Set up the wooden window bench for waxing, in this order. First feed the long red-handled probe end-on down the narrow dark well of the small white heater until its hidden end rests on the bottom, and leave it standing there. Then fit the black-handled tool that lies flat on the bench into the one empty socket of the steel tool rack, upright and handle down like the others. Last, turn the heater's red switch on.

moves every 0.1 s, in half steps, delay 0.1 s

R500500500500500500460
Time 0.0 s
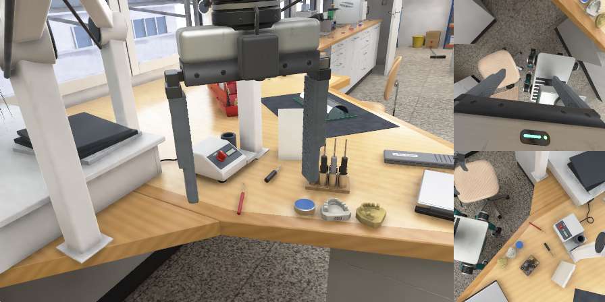C524 R502547333500600500598500520128e578460292

R501512518503486499460
R500530544507464499460
R500552577511438496460
R501568604514416493460
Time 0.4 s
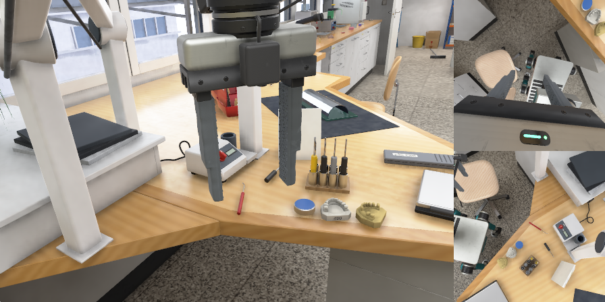C524 R502550337500600502595499531067e577460293

R503578620516404490469
R502582626519396487500
R501582630518396484500
R499582629519396482500
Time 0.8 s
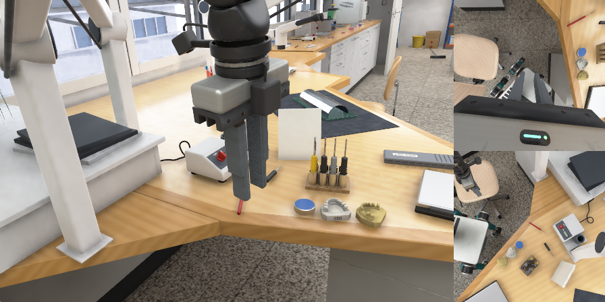C524 R502563356503599512564489576025e568460299

R497582633518396480500
R497582633517396477500
R497580633517398472500
R494582634516400470500
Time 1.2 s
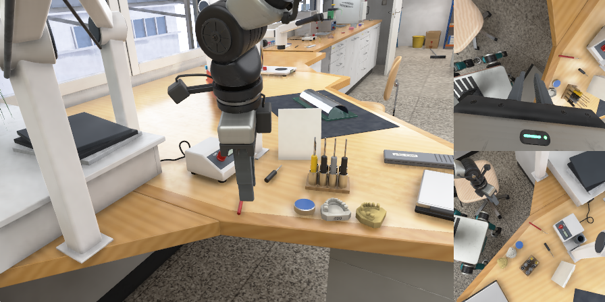C524 R502577378505597523508477597025e556463309

R492582635517400468500
R491584636516400465500
R490586638515400463500
R489586640514402460500
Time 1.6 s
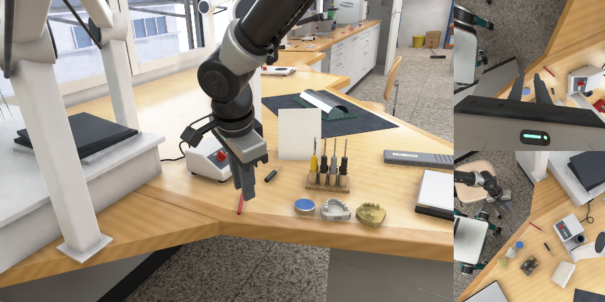C524 R501591401507594534449474582025e545470323

R488586637515406458500
R488586637513410457500e446582585
R489578622511420461500
R491564601510434467500
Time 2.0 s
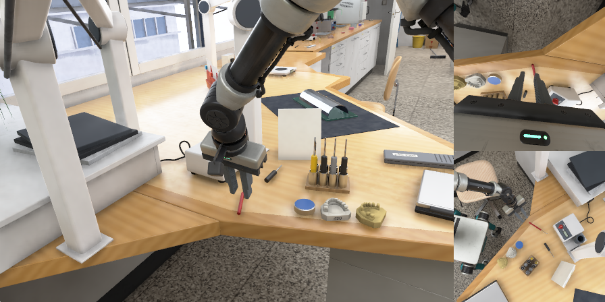C524 R499606424508590544410488541025e536482339

R493542569508456477500
R495520535506476487500
hold
hold
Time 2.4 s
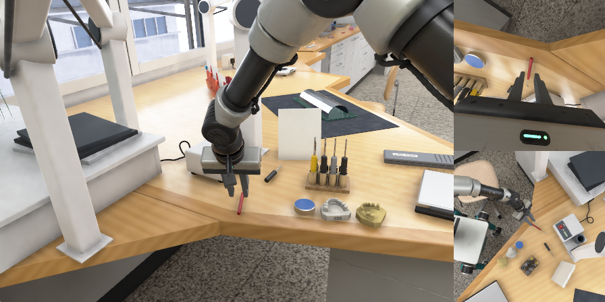C524 R498613435509587549401500517025e531492347

hold
R504528520
R508554536502500501500
R508568545
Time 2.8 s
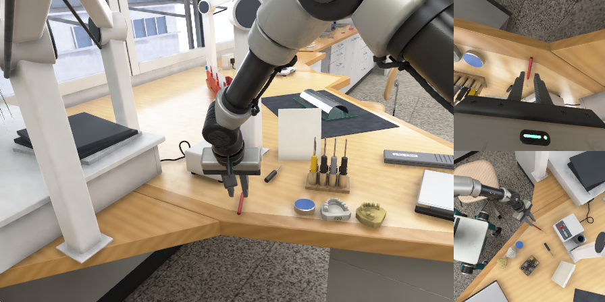C524 R499615436508587549401500516025e531493348

R505558537
R503532523
R502516510
hold
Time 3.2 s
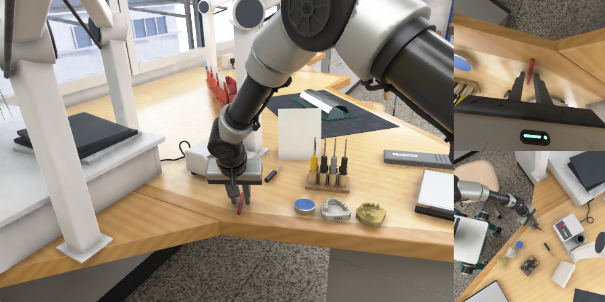C524 R500624442508586550401500516025e529501354

R500502500500500500495
hold
R500502500500500500495
hold
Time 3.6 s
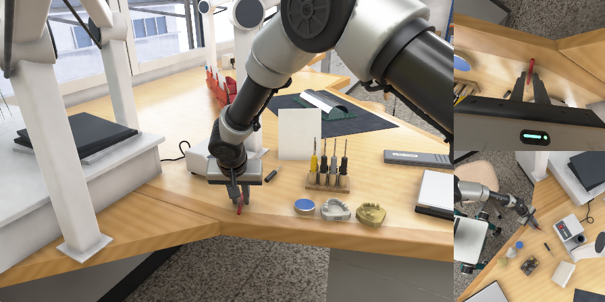C524 R500624442508586550401500516015e529501354

R500502500500500500495
hold
R500502500499500502497
hold
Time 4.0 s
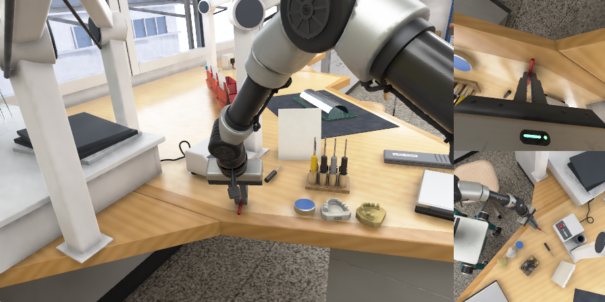C524 R500624442508586550401500516008e528501354

hold
hold
R500470509502508505497
R500436520507520514500
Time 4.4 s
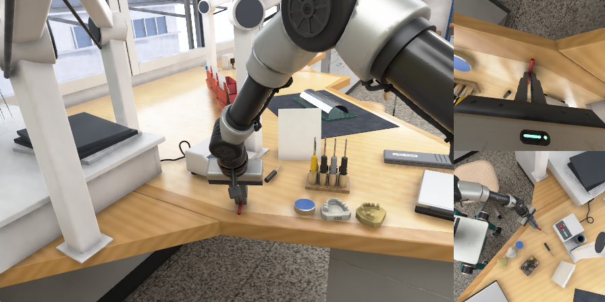C524 R500624442508586550401499516008e529501354

R499394541513540530500
R499374556518556543500
R498366572519570555500
R498368576521574560500
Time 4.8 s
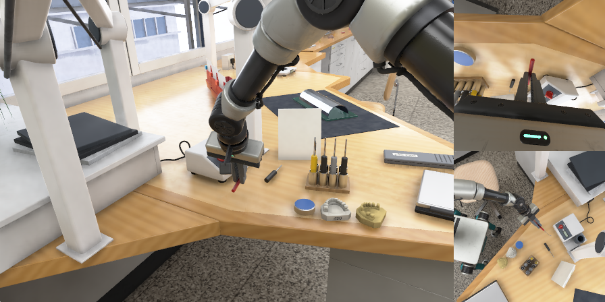C524 R500607449505584555410480538008e532495351

R498378578521576565500
R497394580520574568500
R496414582519572570500
R494430585518570572500
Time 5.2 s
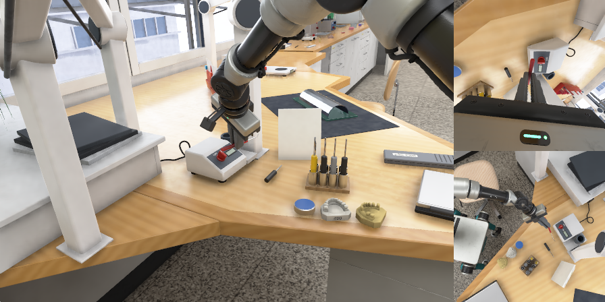C524 R499587462500578563448446566008e534490348

R493450584517568574500
R490464585516566577500
R492478586515564579500
R491484588512562580500
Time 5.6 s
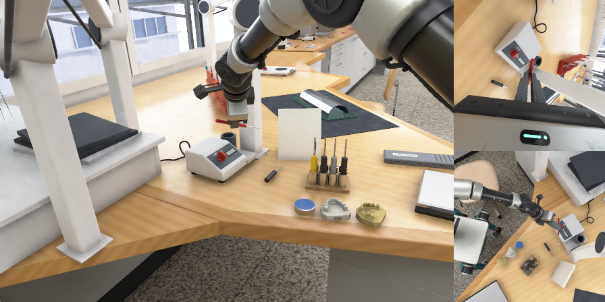C524 R498578476495570571504429570008e533494350

R490490590511560582500
R488492589510558584500
R488492589510556586500
R487490591509554587500
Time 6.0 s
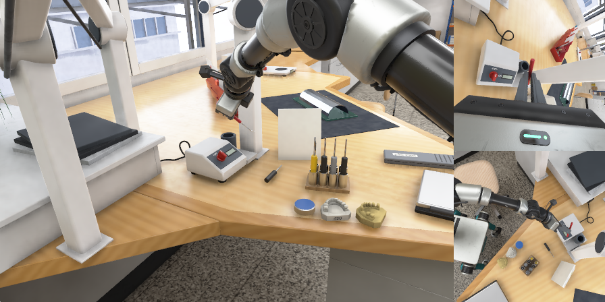C524 R496577491490562578560441555008e531502356

R487490591506550588500
R486492588504546588500
R489492574503538576500
R490492557502528558500
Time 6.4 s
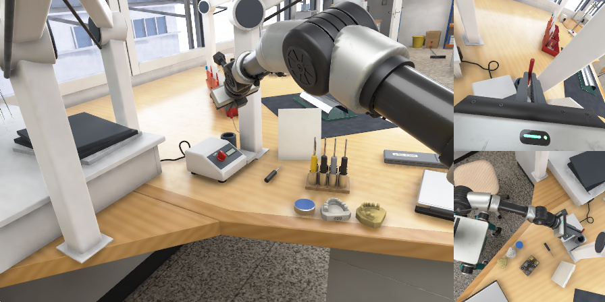C524 R494575507485553584593480530008e531515364

R493494534501516536500
hold
hold
R500500500502500501500
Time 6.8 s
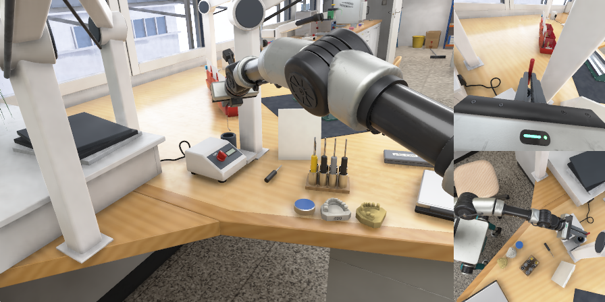C524 R493574512482549586598500520008e532524369

R500500500
hold
hold
R501518498
R502538495
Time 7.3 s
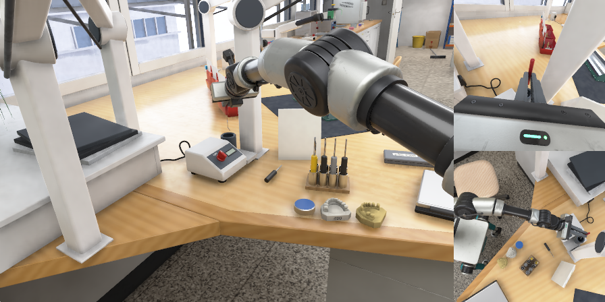C524 R493574512482548586598500520008e532524369

R502554490
R502556490
R500554489
R502552490
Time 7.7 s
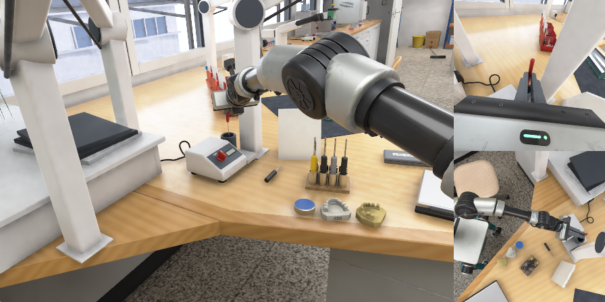C524 R494581511482548586598500520008e531525369

R501546492
R502534496
R501528498
R501524498
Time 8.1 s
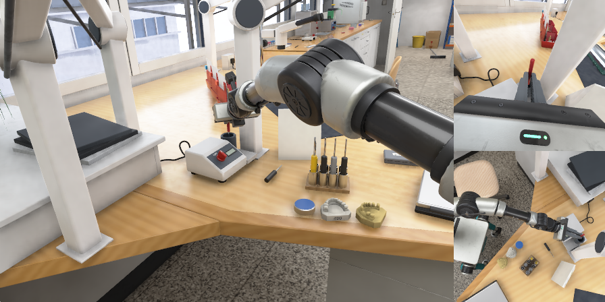C524 R494589510482548586598500520008e530528368

R501516498
hold
hold
R501504498498500499516
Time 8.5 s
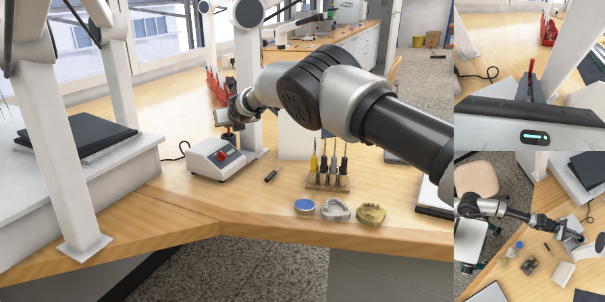C524 R494592510482547586598500520008e529529369

hold
R500502500
hold
R501496498
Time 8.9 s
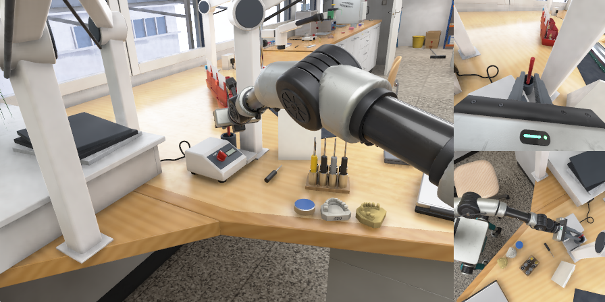C524 R494592510482548586598500520024e529529369

R504486476
R512474450497502501500
R526480428487510505500
R540498421473520507509
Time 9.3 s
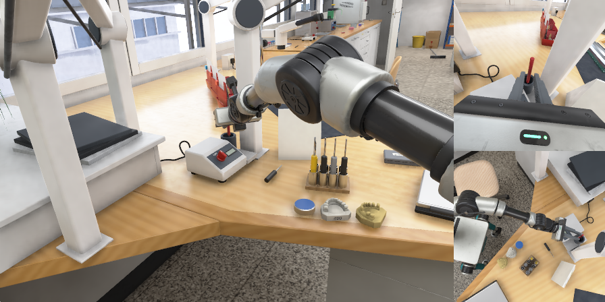C524 R495591507482548586598500520024e529524367

R553524427460532510500
R557542432451538511500
R562552436449544512500
R563552439448548509500
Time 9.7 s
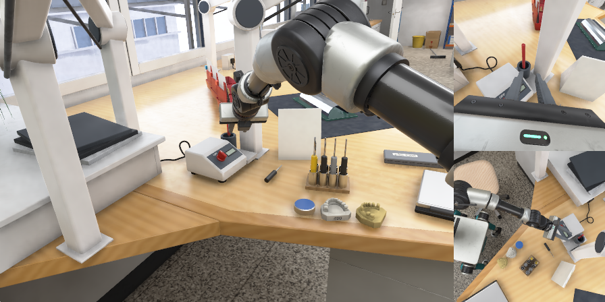C524 R502592494491563578600508505033e526513360

R564554437450550508500
R562554436452552505500
R565556435454552504500
R564554437456552500500
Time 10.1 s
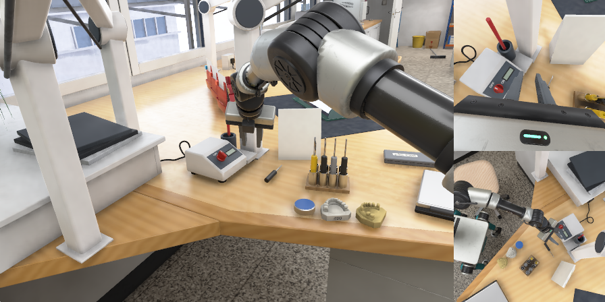C524 R512601484506582557596511475033e525516361

R556548444463544499500
R544538456472534498500
R526522472483520499500
R513510486492510499500
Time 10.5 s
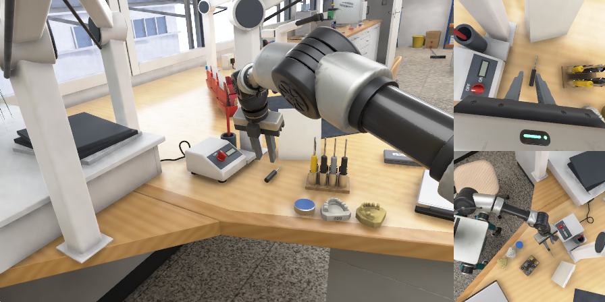C524 R522610474518592534586502449033e528524366

hold
hold
hold
R506532511
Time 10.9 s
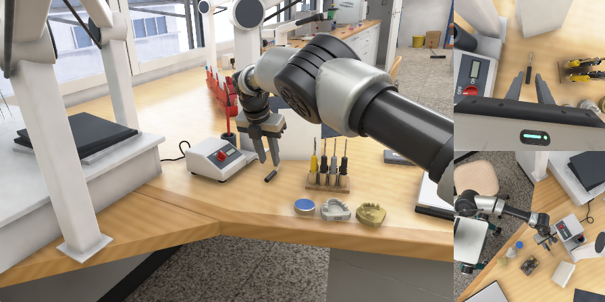C524 R523611472520593530583500445033e528526367

R512562521
R516580527
R513568524
R507540514
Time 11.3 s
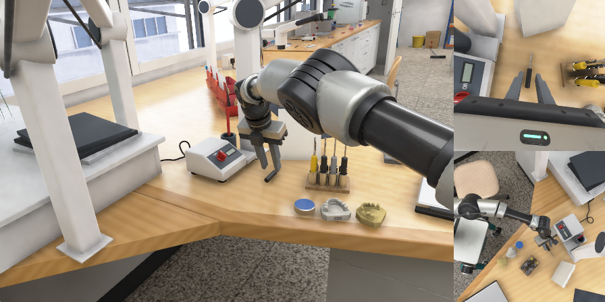C524 R525619475520593530583499445033e530533370

hold
hold
R500500500500500500495
hold
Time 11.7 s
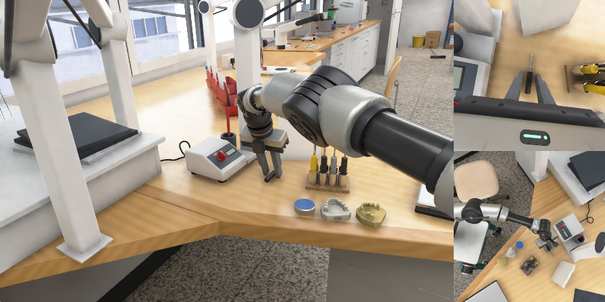C524 R526624477520593530583500445033e532537372

R500500500500500500495
hold
R500500500500500500495
R500500500
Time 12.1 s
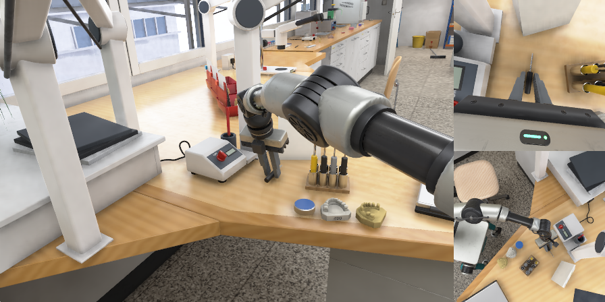C524 R526624477520593530583500445023e532537372

R500500500500500500495
hold
R500500500500500500495
hold
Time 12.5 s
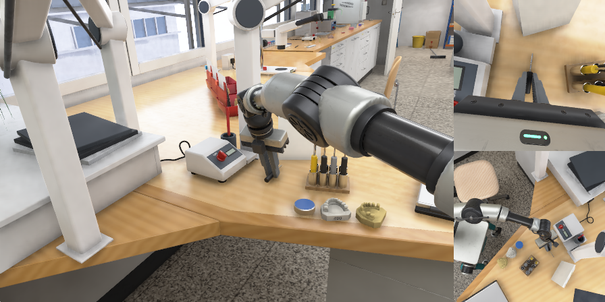C524 R526624477520593530583500445015e532537372

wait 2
R488480477499516502500
R474464451499534502500
R457462417499556502500
R446480392497568501500e429480448
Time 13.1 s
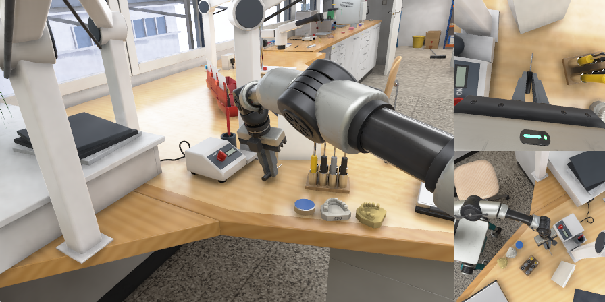C524 R523620472522594527577501436015e530535370

R444498387498574499500
R446508392499570497500
R456522412499556497500
R472534437499538497500
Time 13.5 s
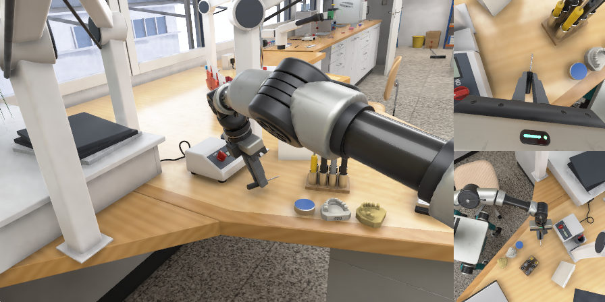C524 R514619454531594516545501411015e518532362

R485530465499522497500
R491518485500510500514
R497506497
hold
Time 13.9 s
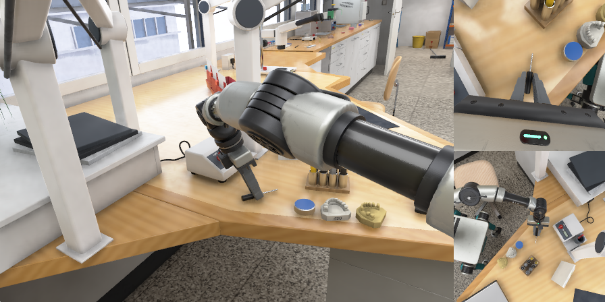C524 R511624448534593512533500405028e515535359

hold
R500500500499500502500
R504498502495500511500
R509496504492500523500
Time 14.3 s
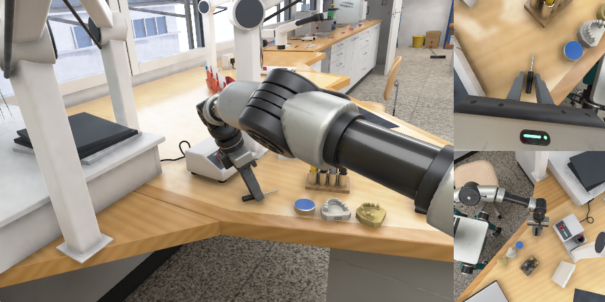C524 R511624448533594511532500405029e515535359

R516496507487500538500
R519496506482500549500
R521498507480500554500
R523498508481500557500
